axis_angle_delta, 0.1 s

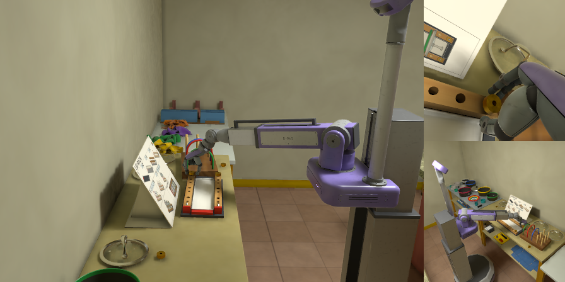R 662 -338 903, -2 -1 -100, 94 -35 -2, 38, tips 14 21 122, 24 74 123, 6 74 123, -9 31 78, -18 32 69. Base. Camera 596 1578 1659, -2 -96 -29, -100 1 2

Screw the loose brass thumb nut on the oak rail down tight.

position: 0.1 -0.2 0.0; rotation: 0.02 -0.02 1.00 28.5; gripper: 3.9; thumb: 0.0 0.0 0.0; index: 0.0 0.1 0.0; ring: 0.0 0.0 0.0; little: 0.0 0.0 0.0
base: 0.0 0.0 0.0
